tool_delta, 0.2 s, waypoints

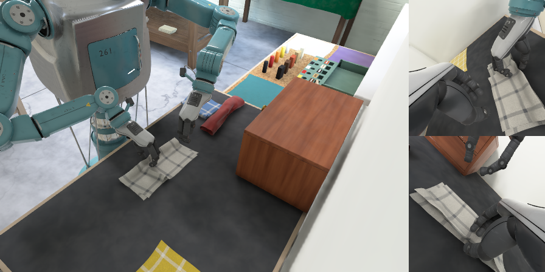R -136 663 621, 14 99 -10, 82 -17 -54, 24, tips 15 27 124, 21 66 125, 4 67 125. L -15 580 652, -2 100 -5, 35 6 93, 24, tips 15 -27 124, 21 -67 126, 4 -66 125. Base. Camera 687, 4 67 74, 100 -6 0

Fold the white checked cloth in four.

R499501489501501494521t500488500i500513500m500512500 L500499501500500501519t500511500i500489500m500488500
